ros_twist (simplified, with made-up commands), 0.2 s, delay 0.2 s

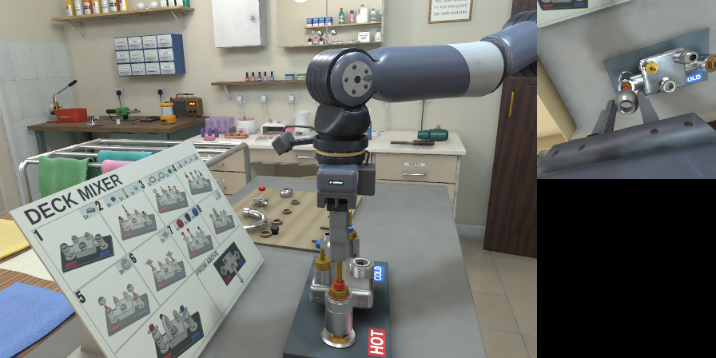R 558 410 168, 0 0 -100, 9 -100 0, 39. Base. Camera 473 920 416, 33 -90 -28, -94 -33 -4

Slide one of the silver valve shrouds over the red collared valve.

twist: {linear: {x: 0.000, y: 0.000, z: 0.000}, angular: {x: 0.00, y: 0.00, z: 0.00}}
gripper: {position: 0.033}
cmd_vel: {linear: {x: 0.000, y: 0.000}, angular: {z: 0.00}}
